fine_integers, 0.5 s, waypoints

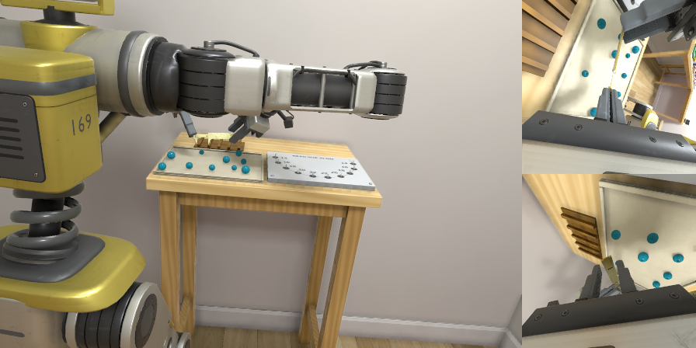R 459 -193 72, 33 61 -72, -77 -26 -58, 28. L 432 -81 70, -42 -51 -75, -75 -26 60, 2. Base. Camera -505 -369 358, 92 9 -38, 13 -99 9
45858,-19256,7153,-20324,12270,404,2811,43243,-8122,7023,20477,-12837,-1177,177,0,0,0

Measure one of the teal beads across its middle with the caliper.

48039,-25292,6782,-20778,14958,3319,2811,45513,-13133,6476,21619,-15701,1361,0,-6,1,0
